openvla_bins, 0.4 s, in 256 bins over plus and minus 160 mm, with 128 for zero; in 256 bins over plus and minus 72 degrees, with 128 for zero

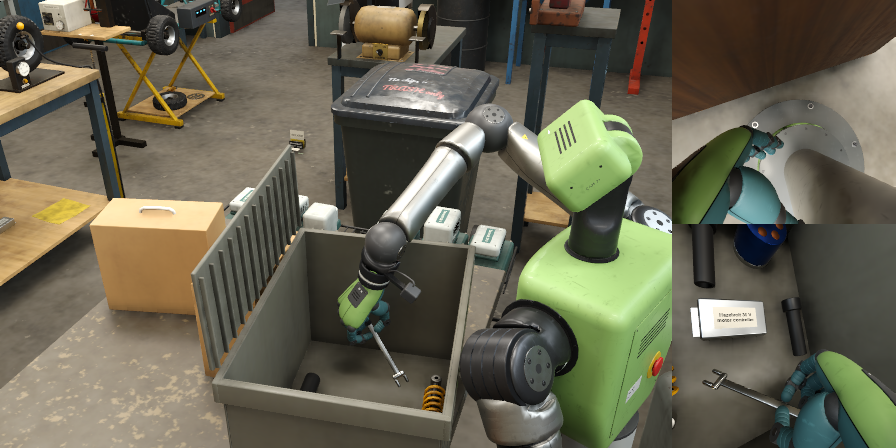R 73 215 1354, 33 59 74, -82 56 -8, 0, tips 18 35 107, 19 55 108, 7 45 63, -11 43 56, -22 42 51. L 336 829 1463, 75 48 46, 66 -46 -60, 96, tips 15 12 123, 21 -106 124, 4 -106 125, -13 -107 122, -28 -105 102. Camera 1911, -3 -86 -50

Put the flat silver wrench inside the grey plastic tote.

129 150 141 129 128 128 0 128 128 128 128 128 128 128 128 128 128 128 128 128 128 128 128 128 128 128 128 128 255 128 128 128 128 128 128 128 128 128 128 128 128 128 128 128
